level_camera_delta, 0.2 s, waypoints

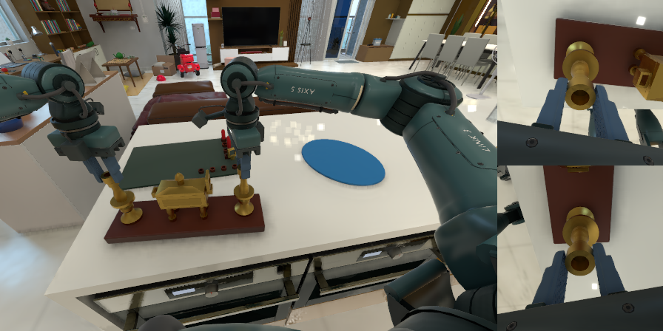R -13 301 371, 1 100 -1, -27 1 96, 29. L -324 302 343, 0 100 0, 100 0 -3, 29. Base. Head -22 38. Camera 486, 0 62 79, 100 0 0

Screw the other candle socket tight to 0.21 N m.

R500500500500498500471 L500500500500499500471 B500500500
